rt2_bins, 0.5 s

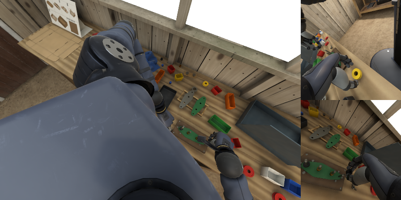R 374 -57 976, 0 0 -100, 94 34 0, 12, tips 15 35 124, 24 61 125, 6 62 125, -10 43 56, -22 42 51. L 211 140 898, 0 0 -100, -17 99 0, 50, tips 15 -14 125, 24 -79 125, 6 -79 126, -10 -40 66, -21 -40 59. Base. Head 62 66. Camera 78 53 1588, 19 36 -91, 88 -47 0

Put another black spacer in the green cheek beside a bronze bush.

0 128 128 124 128 128 128 255 128 128 128 128 128 128 128 128 128 128 128 128 128 128 128 128 128 128 128 128 128 123 128 128 128 128 128 128 128 128 128 128 128 128 128 128 128 128 128 128 128 128
